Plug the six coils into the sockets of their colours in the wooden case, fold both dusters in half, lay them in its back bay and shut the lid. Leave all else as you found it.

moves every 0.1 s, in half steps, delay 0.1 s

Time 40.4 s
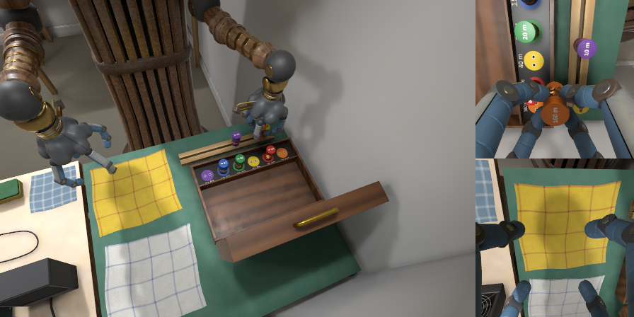C560 R409680343513599505590490458111t500435679i565500679m500566679r435500679e356630432 L542688385499600499409499541025t500522678i522499678m500477678r477500678e487633471

L602508492
L580536493
L556566496
L528574499
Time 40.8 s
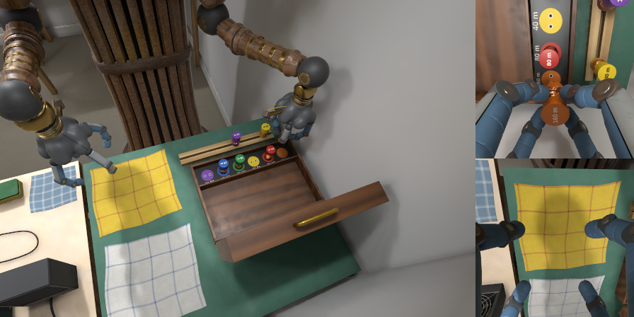C560 R409680343513599505590490458111t500435679i565500679m500566679r435500679e355629432 L565694383498600499409499541025t500522678i522499678m500477678r477500678e495635458

L506564502
L496536504i454502464r547499462
L496512502500502498500
hold
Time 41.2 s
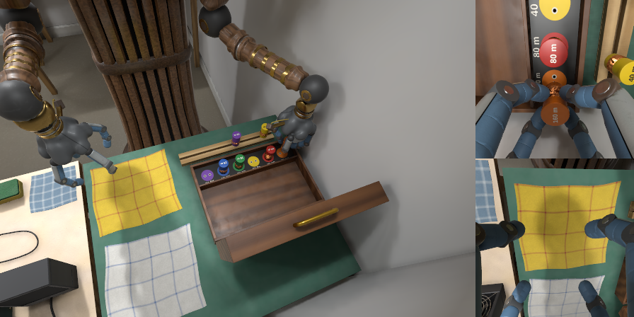C560 R409680344513599505590490458111t500435679i565500679m500566679r435500679e355629432 L567705383499600500409499541025t500522678i522499678m500477678r477500678e495635458

hold
L498498502
hold
hold
L496498502
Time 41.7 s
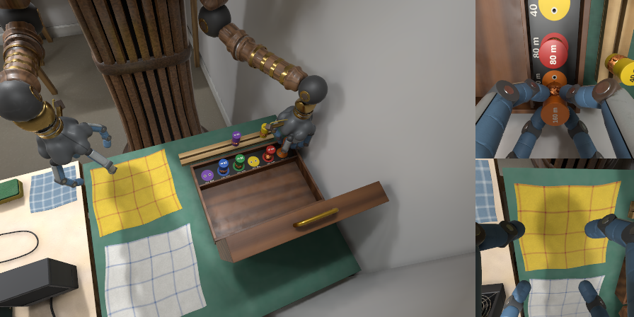C560 R409680344513599505590490458111t500435679i565500679m500566679r435500679e355629432 L567705383499600500409500542025t500522678i522499678m500477678r477500678e495635458

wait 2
L500498502
hold
L500500502
L498506502500502500500i455503464
L498510500500506500500
